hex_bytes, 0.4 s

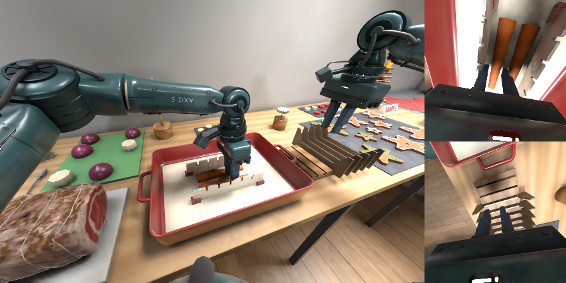R 333 189 351, -1 100 1, -25 -1 97, 21. L 54 309 278, 5 99 -14, -29 15 94, 29. Base. Head -3 34. Camera 339, 0 57 83, 100 0 0

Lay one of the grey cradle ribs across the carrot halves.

7CB83282D8097F9D6DCDC97B8174967D18007FEBCE800800800800800
